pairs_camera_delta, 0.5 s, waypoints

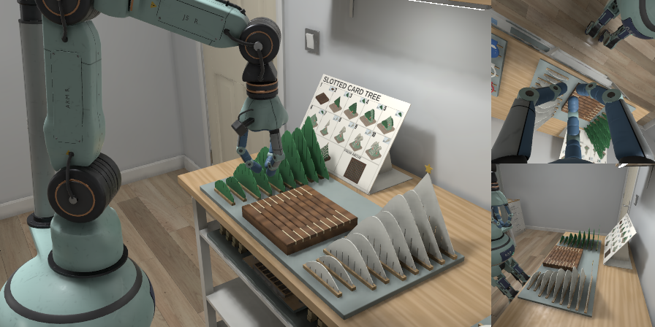R 39 5 1037, 5 90 43, -49 -35 80, 16, tips 0 -19 146, 12 7 145, -12 7 145. Base. Camera 797, -5 -90 -43

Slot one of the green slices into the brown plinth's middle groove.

grip=+4 thumb thumb_x=+0 thumb_y=+1 thumb_z=+1 index index_x=+3 index_y=+1 index_z=+1 middle middle_x=-3 middle_y=+1 middle_z=+1
